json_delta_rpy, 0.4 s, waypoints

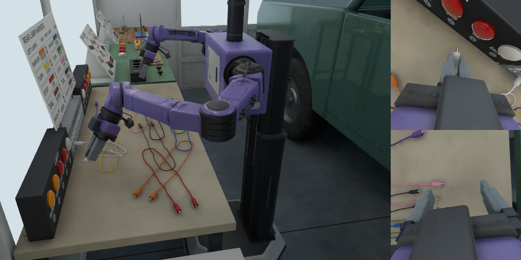R 400 -410 120, 42 0 -91, 0 -100 0, 94. L 585 308 91, 51 23 -83, 45 -89 3, 12. Base. Camera 423 1214 626, -16 -87 -46, -98 18 0

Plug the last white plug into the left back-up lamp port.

{"right": {"position": {"x": 0.0, "y": 0.1, "z": 0.0}}, "left": {"position": {"x": 11.6, "y": -61.0, "z": -14.9}, "rotation": {"roll": 1.1, "pitch": 0.5, "yaw": -20.9}, "grip": 0.00}}
